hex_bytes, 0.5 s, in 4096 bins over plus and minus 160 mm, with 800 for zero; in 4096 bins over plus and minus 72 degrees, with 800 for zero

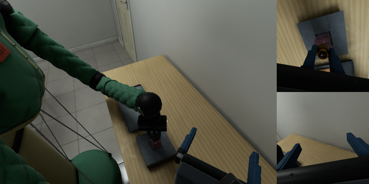R 143 333 150, 55 19 82, 84 -4 -55, 110. L 5 610 333, 6 100 -2, -99 6 13, 28. Camera 739, -8 70 71, 99 11 0

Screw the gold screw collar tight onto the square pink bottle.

7FE80380580080080000080280080A7B57E87FFFFF
